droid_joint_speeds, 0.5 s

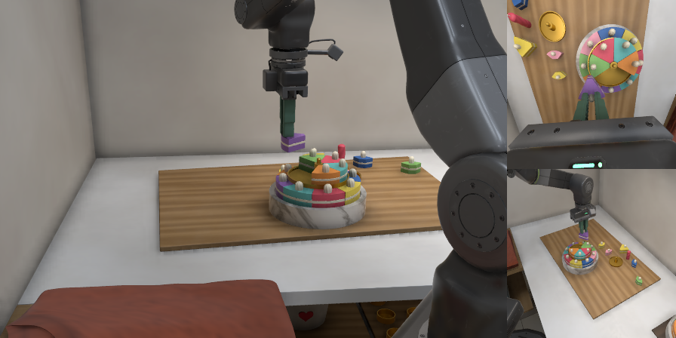R joints 25 42 73 0 65 108, 536 -297 157, 0 0 -100, -73 68 0, 11. Torso joints 445. Base. Camera -46 599 462, 56 -76 -34, -80 -59 0

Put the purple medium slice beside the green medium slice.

[0.00, -0.12, 0.17, 0.00, -0.06, 0.96, 1.00, 0.000, 0.000, 0.000, 0.000]
